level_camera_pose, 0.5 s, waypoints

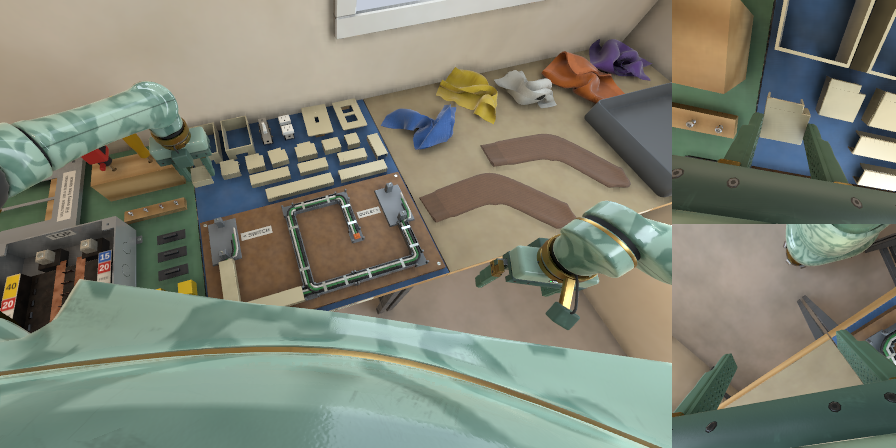R 330 532 141, 0 100 -1, -99 0 14, 110. L -337 584 436, -1 100 1, 95 1 30, 45. Base. Camera 645, 0 89 45, 100 0 0
R582633285500600499401500514110 L416646359499600501595501530045 B500500500

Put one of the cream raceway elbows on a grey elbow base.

L428635328500600500595500530036
